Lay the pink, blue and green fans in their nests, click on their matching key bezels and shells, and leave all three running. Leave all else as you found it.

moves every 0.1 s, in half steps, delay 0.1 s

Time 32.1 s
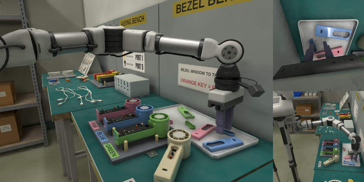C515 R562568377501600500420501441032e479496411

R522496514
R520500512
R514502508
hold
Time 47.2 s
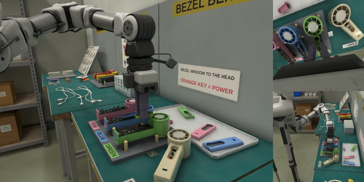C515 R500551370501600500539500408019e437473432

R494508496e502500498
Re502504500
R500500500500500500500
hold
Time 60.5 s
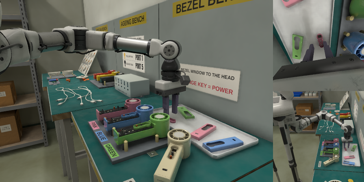C515 R527567410500600500417500444032e442494434

hold
hold
hold
R498504500
R498508498
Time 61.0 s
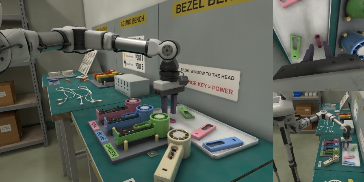C515 R526567409500600500417500444032e441493435

R498516498
R500522500
R500520500
R500512500
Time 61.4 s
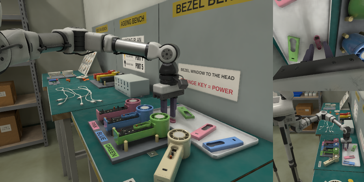C515 R526570409500600500417500444032e441495435

R500504500
hold
R500500500500500500476
hold
R500502500
hold
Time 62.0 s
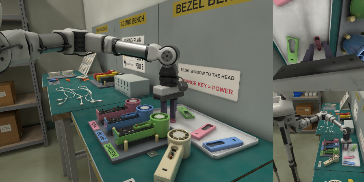C515 R526571409500600500417500444032e441496435

hold
hold
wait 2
R500494500
R498482500500498500500
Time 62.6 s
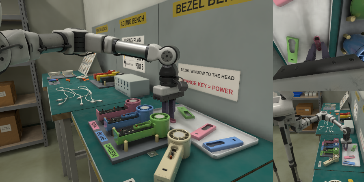C515 R526571409500600500417500444019e441496435

R490458500500490500500
R476438500500480500500
R456424500500464500500
R440424499500450500500
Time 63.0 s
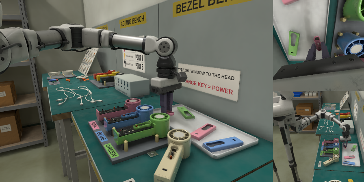C515 R523562409500600500423500436019e438491435

R426432499500436502500
R420446499500430502500
R416470501500426500500e418472503
R416488501500426500500
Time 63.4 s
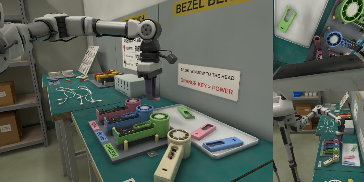C515 R508549409500600500459500409019e425481436

R416500501498426500500
R416500499498428500500
R418502499500430500500
R424504501500434502500
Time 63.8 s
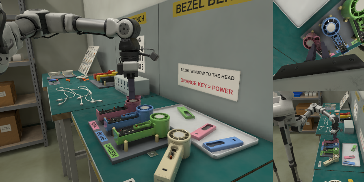C515 R491549409501600500509500400019e407477436

R440514501500444502500
R456522500500460500500
R474522500500478500500
R488516500500490500500
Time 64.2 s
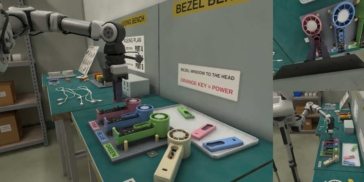C515 R480551409501600500542500409019e395475433

R498508500
hold
hold
hold
R500508500
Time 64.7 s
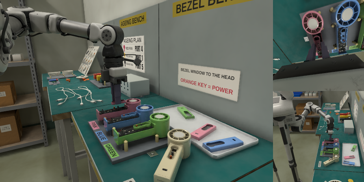C515 R479553409501600500544500410019e394475433

R500516500
R500516500
R500512502
hold
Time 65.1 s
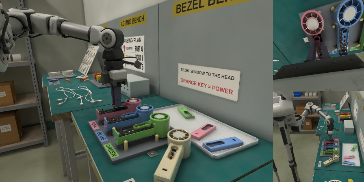C515 R479555409501600500544500410019e394476434

hold
R500500500
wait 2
R500506500
R500512500
R500514500
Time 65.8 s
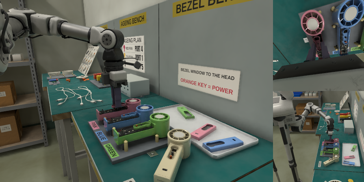C515 R479556410501600500544500410019e394477434

R500514500
R500512500
R500514500
R500514500
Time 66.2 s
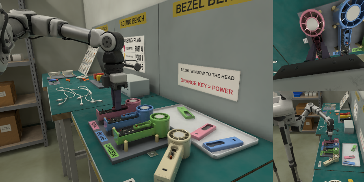C515 R479558410501600500544500410019e394478434

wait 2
R500508500
R500502500
R500496500
R500492500
hold
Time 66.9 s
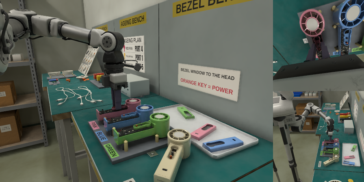C515 R479558410501600500544500410019e394478434

hold
R500498500
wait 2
R500504500
R500508500500500500513
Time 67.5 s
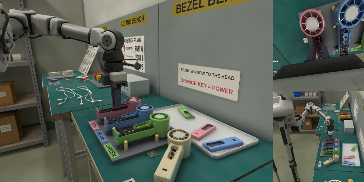C515 R479557409501600500544500410019e394477434

hold
R500502500
hold
hold
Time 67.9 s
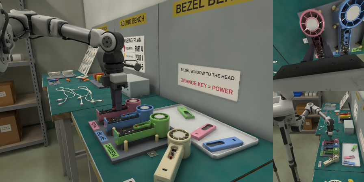C515 R479558409501600500544500410032e394477434

hold
R500490500500500500514
R502480500500502500500
R508468502500508500500
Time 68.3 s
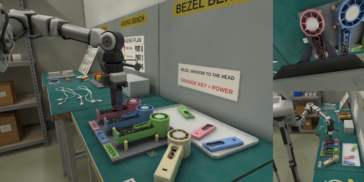C515 R479557409501600500544500410046e394477434

R520466504500516500500
R542474508500534500500
R564488513500554500500
R584498517498570500500
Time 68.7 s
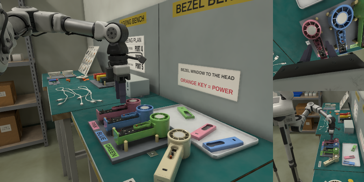C515 R485551411501600500528500404046e397475434

R592500519498576500500
R594500519500580500500
R594500519500580500500
R596502519500580500500
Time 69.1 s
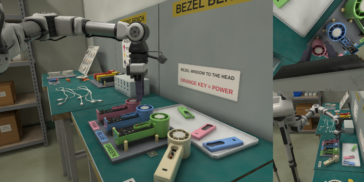C515 R503551415500600499476499403046e414480437

R596508519500580498500
R596518519502582498500
R594528521502582498500
R594538521500580498500
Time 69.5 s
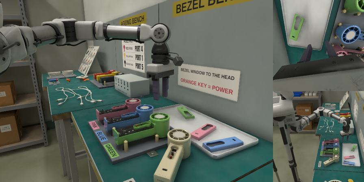C515 R522554418499600500428499431046e432486436

R594544521500578498500
R584542517502570498500
R570534515502560498500
R546520509502540498500
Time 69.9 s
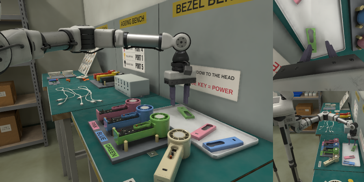C515 R540562422499600500403499476046e449493431

R526510506500522498500
hold
R502502502
hold
